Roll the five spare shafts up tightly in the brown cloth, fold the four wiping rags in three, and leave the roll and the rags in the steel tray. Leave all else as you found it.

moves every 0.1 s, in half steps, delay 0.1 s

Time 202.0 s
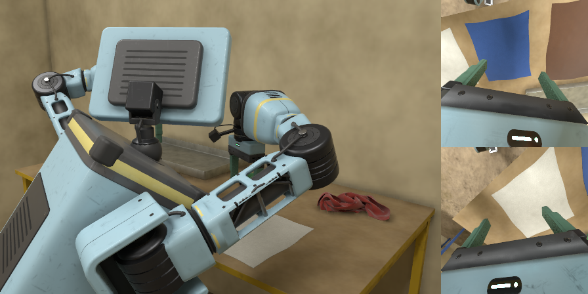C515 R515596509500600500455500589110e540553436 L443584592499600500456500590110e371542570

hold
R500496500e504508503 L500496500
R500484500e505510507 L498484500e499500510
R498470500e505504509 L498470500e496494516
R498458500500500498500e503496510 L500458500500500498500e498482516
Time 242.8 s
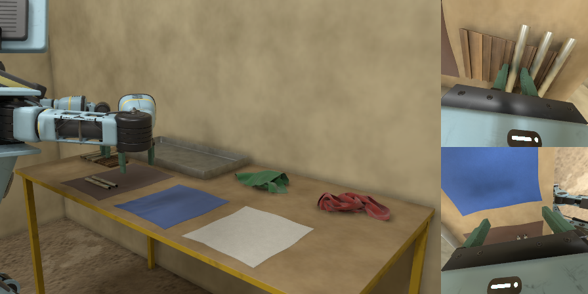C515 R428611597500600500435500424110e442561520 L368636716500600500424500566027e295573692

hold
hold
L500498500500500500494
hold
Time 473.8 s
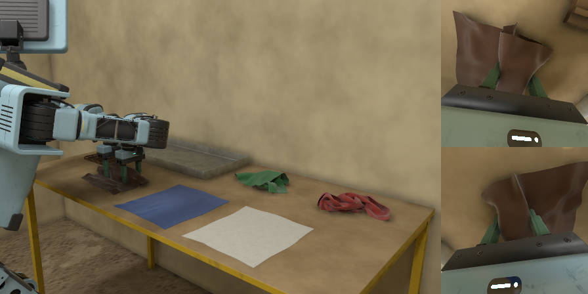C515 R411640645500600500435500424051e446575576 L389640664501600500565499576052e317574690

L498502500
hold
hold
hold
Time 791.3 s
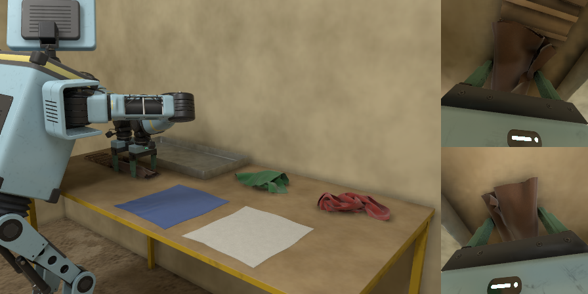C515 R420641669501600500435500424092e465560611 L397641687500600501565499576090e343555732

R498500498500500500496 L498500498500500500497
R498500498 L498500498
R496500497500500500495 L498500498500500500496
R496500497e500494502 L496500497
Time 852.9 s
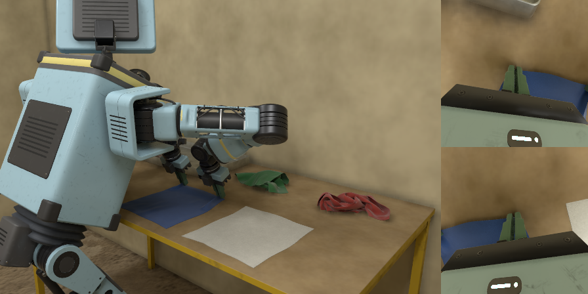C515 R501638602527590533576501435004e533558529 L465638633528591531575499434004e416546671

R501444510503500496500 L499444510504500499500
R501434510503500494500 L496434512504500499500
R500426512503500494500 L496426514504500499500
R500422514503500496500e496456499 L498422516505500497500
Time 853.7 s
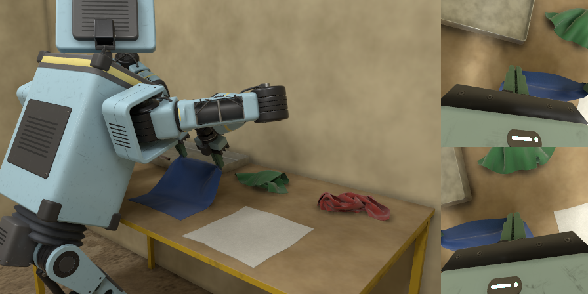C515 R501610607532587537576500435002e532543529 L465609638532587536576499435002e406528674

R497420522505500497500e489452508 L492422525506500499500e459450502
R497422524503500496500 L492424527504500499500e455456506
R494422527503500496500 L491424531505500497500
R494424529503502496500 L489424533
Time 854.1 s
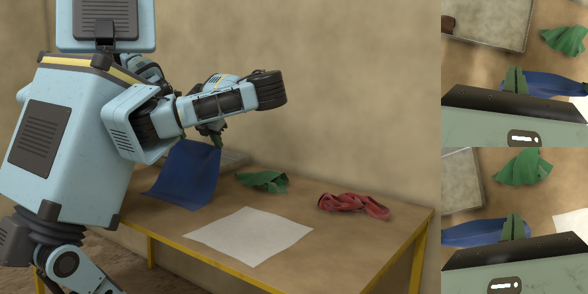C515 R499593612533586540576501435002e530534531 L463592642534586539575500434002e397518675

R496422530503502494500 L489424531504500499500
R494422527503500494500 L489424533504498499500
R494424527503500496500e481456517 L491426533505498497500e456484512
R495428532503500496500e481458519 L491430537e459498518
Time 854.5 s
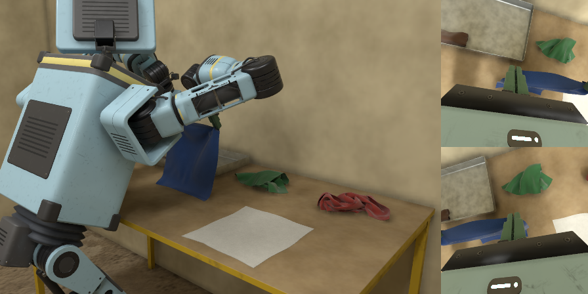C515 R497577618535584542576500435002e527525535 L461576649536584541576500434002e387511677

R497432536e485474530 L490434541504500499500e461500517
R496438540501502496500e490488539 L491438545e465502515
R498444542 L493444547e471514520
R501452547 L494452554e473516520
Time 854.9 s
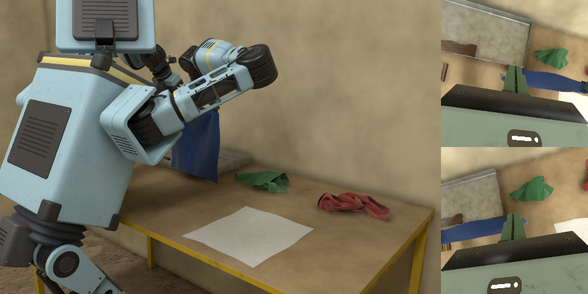C515 R496562626537582543576500435002e524520541 L460562656538582542575499434002e379511681

R503456551500500498500 L496462558
R504466555 L499468563502498500500
R506474557 L501476565
R509482562 L502484569
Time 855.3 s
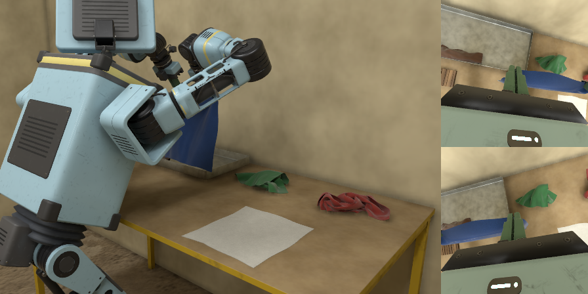C515 R495553637537582544576500435002e520516550 L459553667538582542575499434002e373513684

R511488564 L504490571
R513494565 L505496574
R513498567 L505500576
R514500567 L507502576e489512508
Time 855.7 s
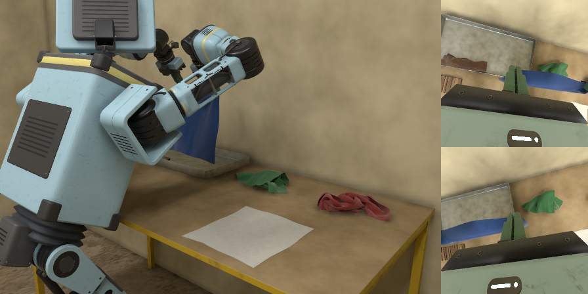C515 R496550651537582544576501435002e516515561 L461550681538582542575499434002e370517687

R514500567 L507502576
R514500567e471500548 L505500576
R514500567 L505504576
R514498567 L505502576
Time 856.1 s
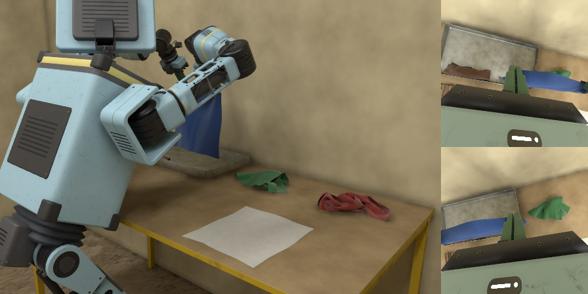C515 R498551666536582544576501435002e511517572 L463550696538582542575499434002e368520689

R517500565 L505502576
R515500561 L506502572
R514498555 L505502563
R514498544 L502502555
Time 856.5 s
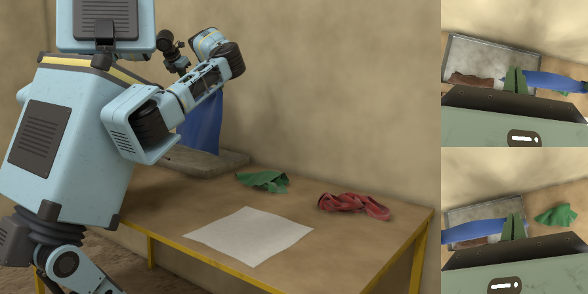C515 R500551680536582544576501435002e504519583 L465550710538582542575499434002e369523690

R511498534 L500502544504498501500e506498499
R511498522 L499502532
R510500514 L499500522
L496502514
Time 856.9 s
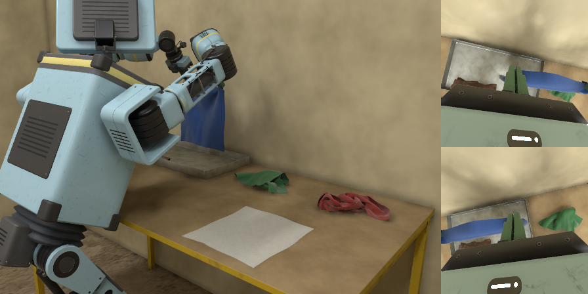C515 R501551689536582544576501435002e498521590 L466550719538582543575499434002e370524690

R506500499
hold
hold
hold
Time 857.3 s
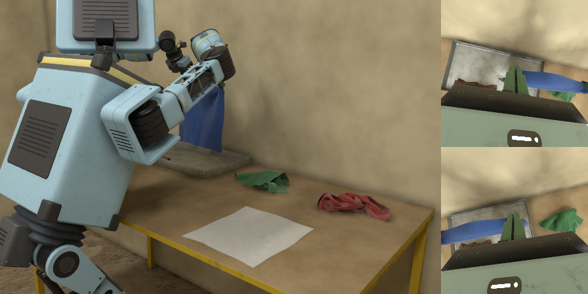C515 R501551690536582544576501435002e497522591 L466550719539582543575499434002e370524690

hold
hold
hold
hold
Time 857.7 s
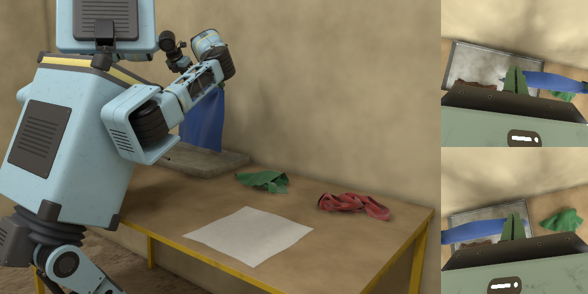C515 R501551690536582544576501435002e497522591 L466550719539582543575499434002e370524690

hold
hold
hold
hold
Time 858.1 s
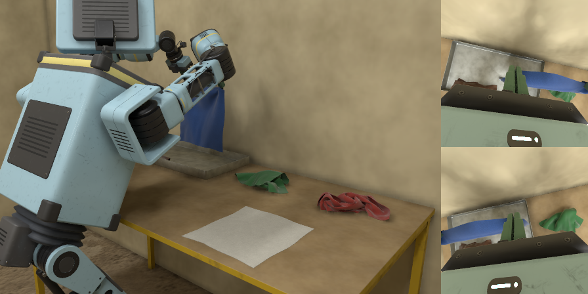C515 R501551690536582544576501435002e497522591 L466550719539582543575499434002e370524690

hold
hold
hold
hold
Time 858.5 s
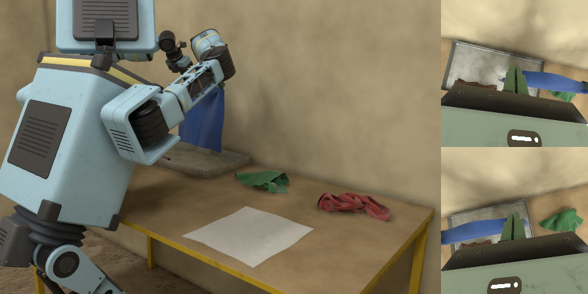C515 R501551690536582544576501435002e497522591 L466550719539582543575499434002e370524690

hold
hold
hold
hold
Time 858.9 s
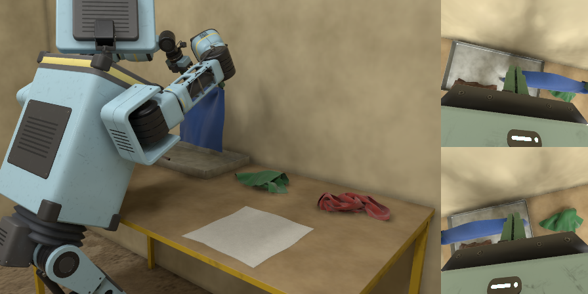C515 R501551690536582544576501435002e497522591 L466550719539582543575499434002e370524690

hold
hold
hold
hold
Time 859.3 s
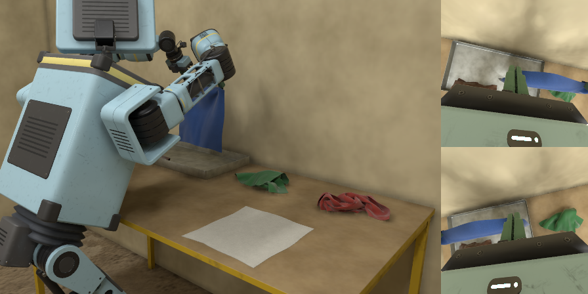C515 R501551690536582544576501435002e497522591 L466550719539582543575499434002e370524690

hold
hold
hold
hold
hold
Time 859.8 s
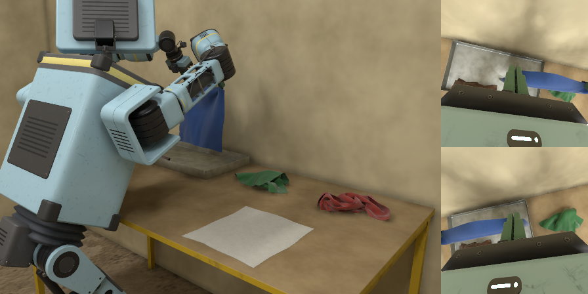C515 R501551690536582544576501435002e497522591 L466550719539582543575499434002e370524690

hold
hold
hold
hold
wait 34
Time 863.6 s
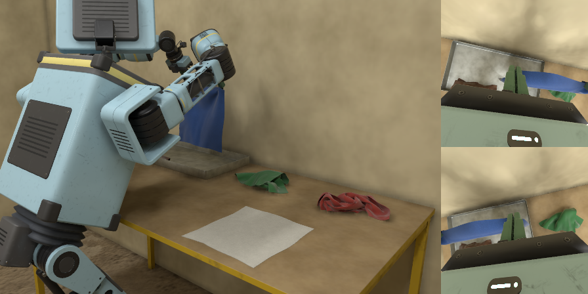C515 R501551690536582544576501435002e497522591 L466550719539582543575499434002e370524690

hold
hold
hold
hold
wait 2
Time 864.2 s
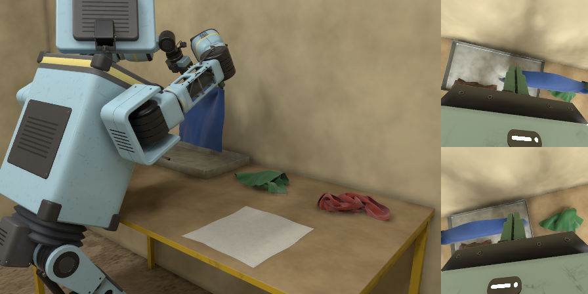C515 R501551690536582544576501435002e497522591 L466550719539582543575499434002e370524690

hold
hold
hold
hold
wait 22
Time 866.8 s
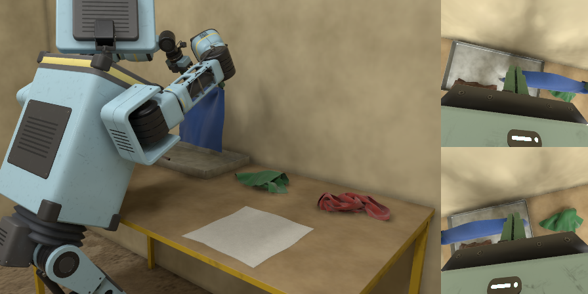C515 R501551690536582544576501435002e497522591 L466550719539582543575499434002e370524690

hold
hold
hold
hold
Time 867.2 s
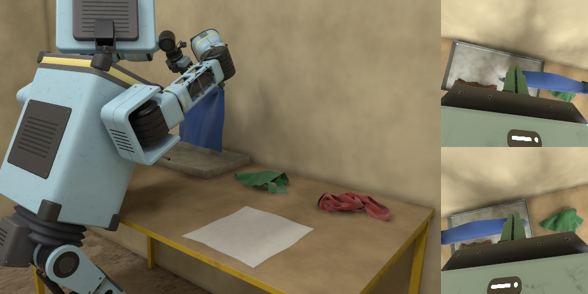C515 R501551690536582544576501435002e497522591 L466550719539582543575499434002e370524690

hold
hold
hold
hold
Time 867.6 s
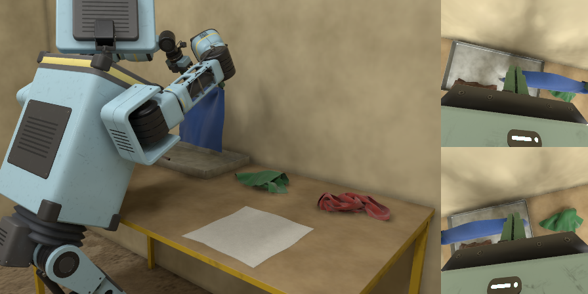C515 R501551690536582544576501435002e497522591 L466550719539582543575499434002e370524690

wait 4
R507504497 L497506508
R508510497 L497514508
R508522499 L499524508
R508532499 L501534506
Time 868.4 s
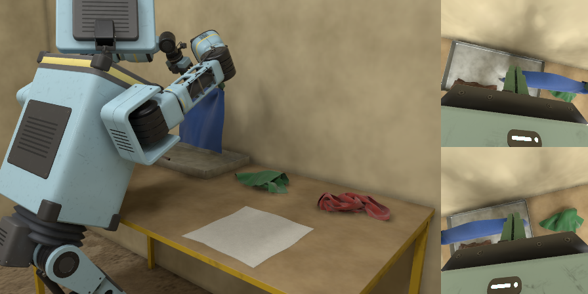C515 R501553690536582544576501435002e498523591 L466552720538582543575499434002e370525691

R508542499e508508499 L501544506
R508546501 L503550507
R508546503 L503550507
R508546503 L505548507
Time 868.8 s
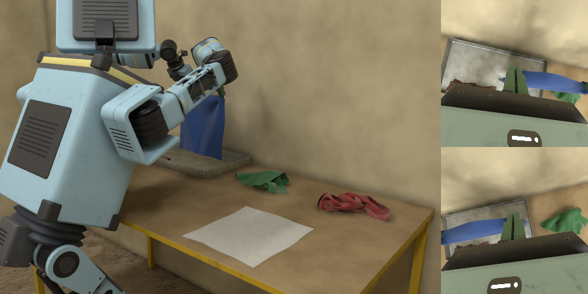C515 R502561691537582544576501435002e499525591 L467561720538582543576499434002e370528692

R509540505 L507542509
R511534508 L508538511
R515526510 L510528514
R516520512 L512524516
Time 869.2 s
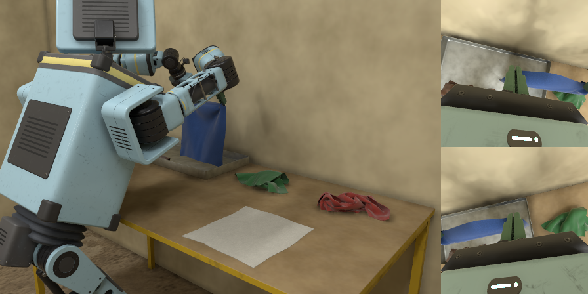C515 R504570693537582544576501435002e500530593 L469569722538582543576500435002e372533693

R518516515 L514520518
R518516515 L513518520
R518518517 L513520520
R518520517500502498500 L515522520502500500500e517504496
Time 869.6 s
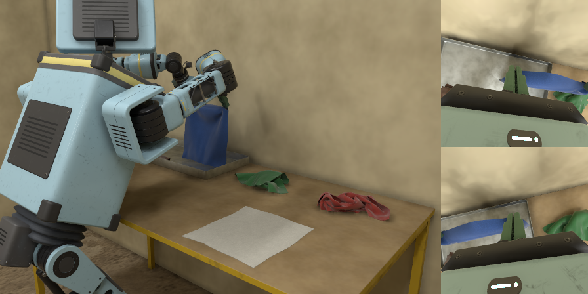C515 R506573696537582544576501435002e499533595 L472572725538582543576499434002e374535693

R518524517503502496500 L515524520504500499500e514506498
R518524517503500496500 L513526520
R520524517503500496500 L515528522505498497500
R520528517503500496500 L515530522
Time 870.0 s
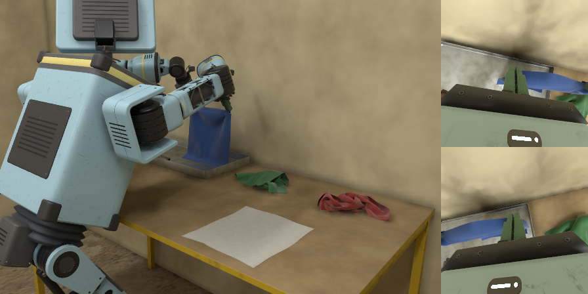C515 R509578700538581545576501435002e498536598 L475577729539581544575500434002e377536693

R520526517505500497500 L515528522504500499500
R518526517503500496500 L515528520505500497500
R518526517503500496500 L513530520505500497500
R520526517503502494500 L513530520504500499500
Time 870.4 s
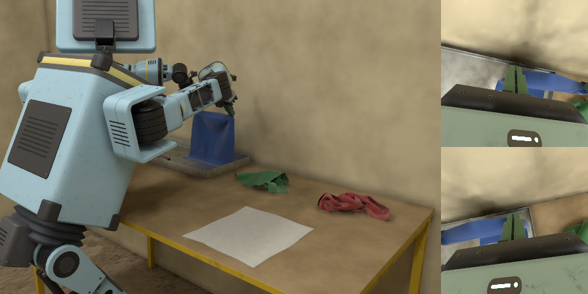C515 R513584704540579547576500435002e496541600 L479583733541579546576499435002e380540693

R520528517505502495500 L515530522504500499500
R520526515 L515530522505498497500
R520526517503500496500 L513530520505498497500
R520524517503500496500 L513528520505500497500
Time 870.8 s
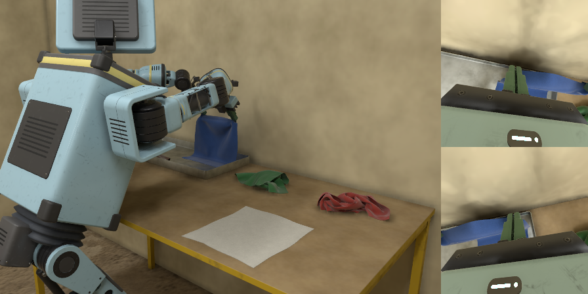C515 R516589707542577549576500435002e493546603 L482589737542577548576499435002e383544693

R518524515503500496500 L511526520504500499500
R516520512503500496500 L510522518504500499500
R513514508 L506518513
R509508505502502498500 L503512508
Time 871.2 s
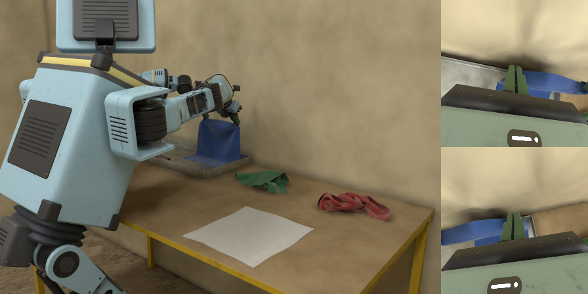C515 R519594711543575550576500435002e489551606 L485594740544575550575499434002e386548692

L501506506502498500500
hold
hold
hold
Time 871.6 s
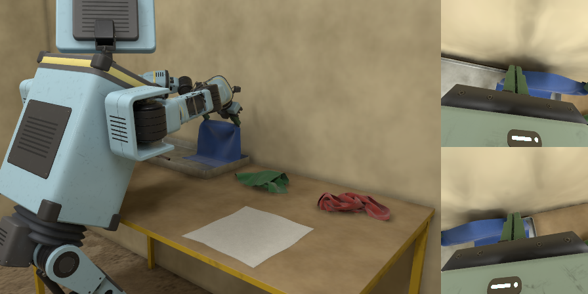C515 R520595711543574551576501435002e488552606 L485594741544574550576499435002e387549692

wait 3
R501502496 L496504499
R497504492498500500500 L492506497
R494506487 L489510492500500502500
R490510482498500502500 L486514486497500504500
R487514478e527484484 L481516481
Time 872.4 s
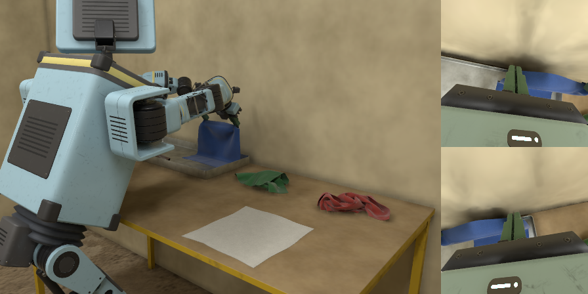C515 R518596710543575551576500435002e490552605 L484595739544575550576500434002e386549692

R483516475495500503500e525484483 L479518479497500504500
R481514475 L479518479497500504500
R482520473495502503500 L477522476495498503500e479500507
R481514475495502503500 L479516479497500504500e481492505
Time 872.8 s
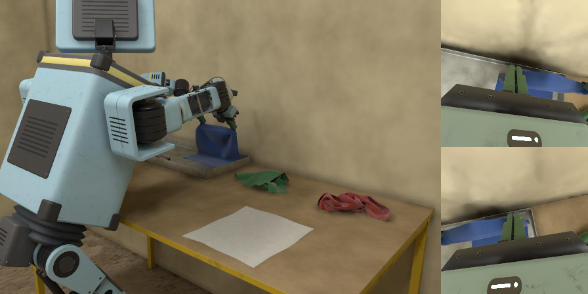C515 R514600706542577549576500435002e496549602 L480599735542577548575500434002e382549694

R481516475 L479520479497500504500
R483518477496500501500 L481520479495500503500
R483522477495500503500 L481522479495500503500
R485524478495500503500 L481524481497500504500
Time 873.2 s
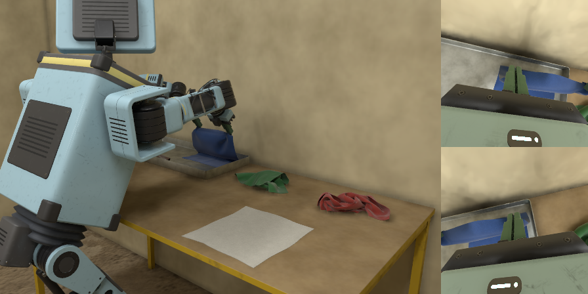C515 R510603700540579547576500435002e500549598 L476603729541579546575500434002e377549695

R485524480495500503500 L483526481497500504500
R485524482495500503500 L485526482495500503500
R485526482 L484528484495500503500
R485528482495500503500 L484528484497500504500
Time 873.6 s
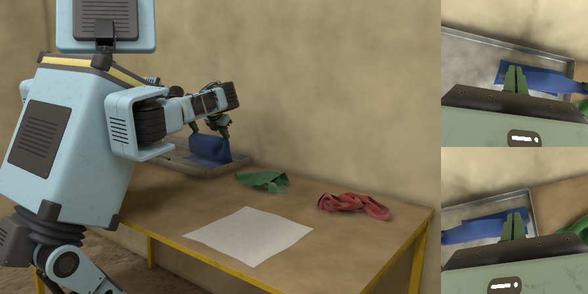C515 R507608696538581545576500435002e502550597 L473608726539581544575500434002e375550696

R486528482 L483528481497500504500
R485526482495500503500 L483526481497500504500
R485526480495500503500 L484526484495498503500
R486526482495500503500 L484526484495500503500
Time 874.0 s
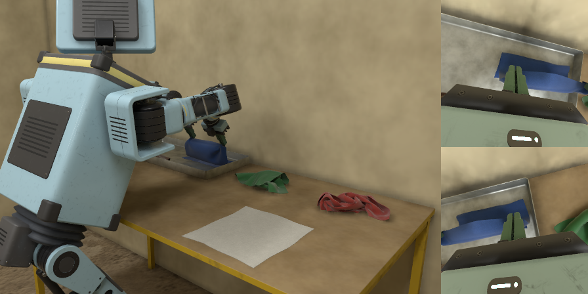C515 R503614693536583543576500435002e503552596 L469614722537582543575500434002e373552697

R486526482e502500500 L484526484495500503500
R486524484496502501500e500500498 L486524484497500504500
R488522484495500503500 L488524486497500504500
R490524486 L490524488497500504500
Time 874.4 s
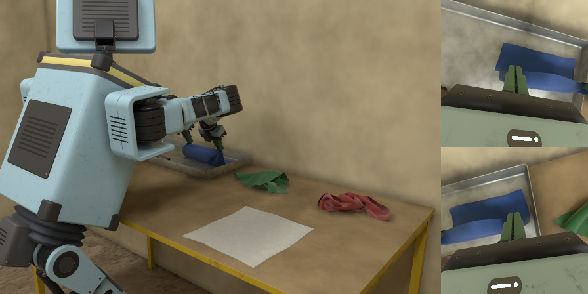C515 R500619689535584541576500435002e504552595 L466619718535585540576500435002e372554697

R492524489498500502500 L492524489497500504500
R491522491498500502500 L491520491
R493518493498500502500 L493518493498500502500e500500500
R497512493 L495512495
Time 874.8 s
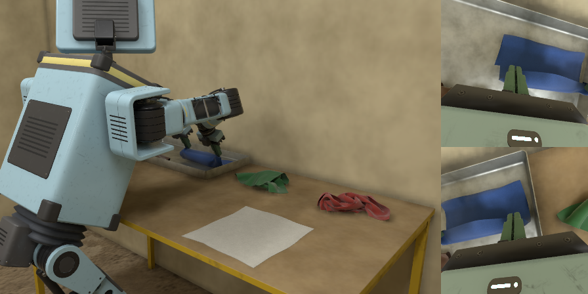C515 R498624686533586539576500435002e505555595 L464624716533586539576500435002e371556697

R499508496 L496506497
hold
R498502500498500500500
hold
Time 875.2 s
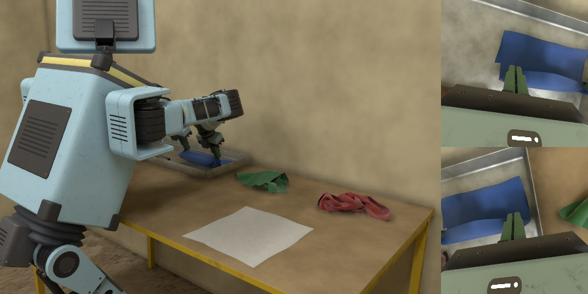C515 R497626686533586538576500435002e505556595 L463626715533586538576500435002e371556697

hold
L500500500
hold
R504500501 L502500502
R506500503 L503500505
R509500509 L509500509
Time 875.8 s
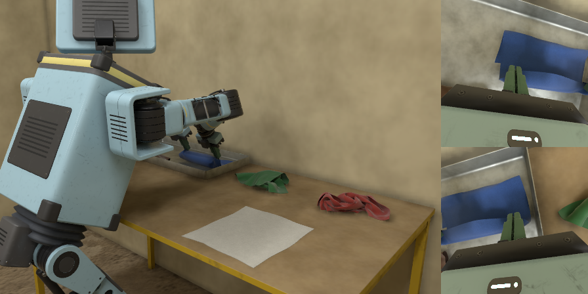C515 R498626686533587538576500435002e505556595 L463626715533586538576500435002e371556697

R512498514 L510500514
R516498516502500498500 L514500516502500500500
R518500517 L515498520502500498500
R517502519502500498500 L517500521502500498500
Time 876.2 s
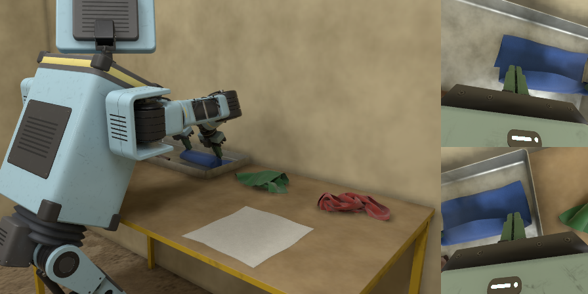C515 R500626688533586538576500435002e504557596 L465626718533586538576500435002e373557697

R517502521503500496500 L517502521502500498500
R519504521503500496500 L517506523505500497500
R519506521505500497500 L517506523505500497500
R521508521505500497500 L517508523505500497500
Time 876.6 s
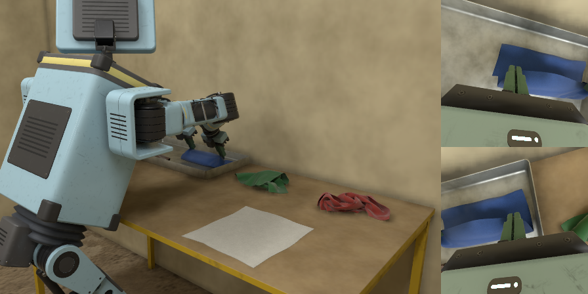C515 R504627693534585540576500435002e501559598 L469626722535585540576500434002e376558696

R521508521505500495500 L519508523505500497500
R519508521 L517510523505500497500
R517510519503502496500 L515510520505500497500
R518510517505500497500 L514510518505500497500
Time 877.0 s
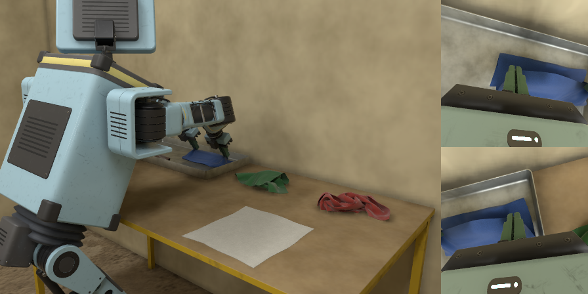C515 R508628697536583542576500435002e498562600 L473628727537583542575500434002e380561695

R516510514505500495500 L514510518505500497500
R514512514 L512512516
R514512514503500496500 L510514516504498499500
R514512514 L510512514504498499500
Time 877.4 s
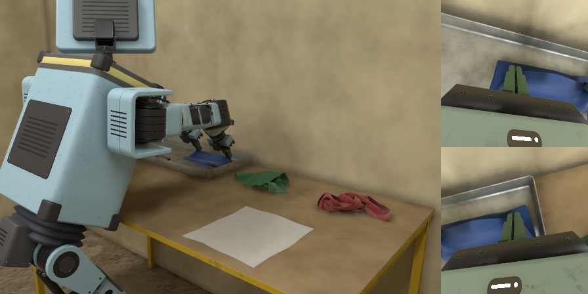C515 R511631701538581545576500435002e495565602 L477630730539581544575500434002e383563694

R512512512503500496500 L510512514504500499500
R511510510 L508510513502500498500
R511510510 L506510511502500498500
R507508507502500498500 L505508509
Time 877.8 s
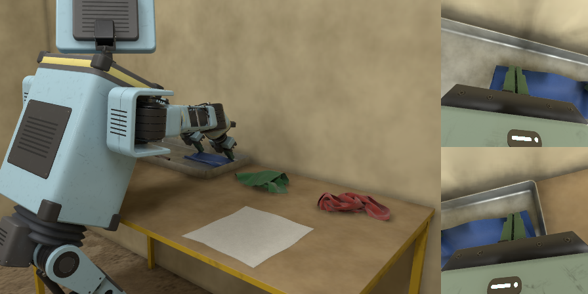C515 R513633704539580546576500435002e491569604 L479633733540580546576500435002e386565692

R505504505 L503506507
hold
R502500500
hold
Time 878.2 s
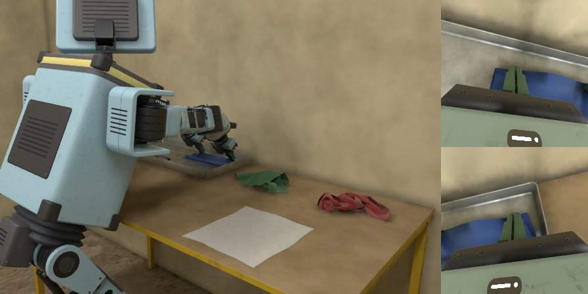C515 R514634705540579547576500435002e489570605 L480634734540579546575500434002e387567692

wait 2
R500502500 L498502502
R500506500 L496506501
R498508500 L496508501
R498510502 L493510503
R498512502 L493512503
